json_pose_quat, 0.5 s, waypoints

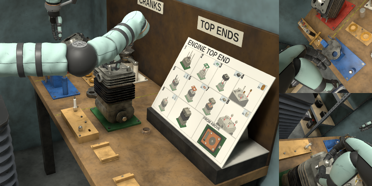R 542 -105 1005, 0 0 -100, -52 86 0, 4, tips 15 26 90, 15 49 91, 6 37 53. L 455 230 1047, -1 -42 -91, 0 -91 42, 32, tips 13 -16 105, 20 -61 105, 5 -62 105. Base. Camera 96 -1165 1477, 42 79 -44, 89 -46 2
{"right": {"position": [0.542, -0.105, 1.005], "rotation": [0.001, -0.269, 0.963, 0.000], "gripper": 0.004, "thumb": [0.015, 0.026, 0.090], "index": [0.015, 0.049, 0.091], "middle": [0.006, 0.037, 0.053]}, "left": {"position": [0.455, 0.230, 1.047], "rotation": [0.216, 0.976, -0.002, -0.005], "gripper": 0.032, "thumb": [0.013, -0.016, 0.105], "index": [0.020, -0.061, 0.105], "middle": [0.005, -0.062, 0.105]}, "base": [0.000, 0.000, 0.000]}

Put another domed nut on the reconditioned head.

{"right": {"position": [0.543, -0.104, 0.992], "rotation": [0.001, -0.273, 0.962, 0.001], "gripper": 0.000, "thumb": [0.016, 0.031, 0.088], "index": [0.016, 0.043, 0.088]}, "left": {"gripper": 0.033, "thumb": [0.012, -0.016, 0.105], "index": [0.020, -0.061, 0.106]}}
